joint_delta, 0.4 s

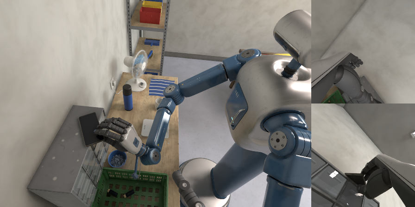R joints 57 -3 -87 76 -75 -92 93, 810 205 1387, 98 -18 8, -8 2 100, 25, tips 21 43 176, 30 90 178, 6 89 178, -17 89 172, -39 93 155. L joints 11 48 50 136 67 -83 95, 556 511 1636, 74 -65 -18, -66 -75 5, 136, tips 21 15 175, 30 -148 177, 6 -149 178, -18 -150 173, -40 -147 146. Torso joints 647. Camera 571 586 2041, 1 -67 -74, -100 -8 6

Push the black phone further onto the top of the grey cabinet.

R486516516631586519413501t500500501i500500500m500500500r500500500l500501500 L500501500500500500501500
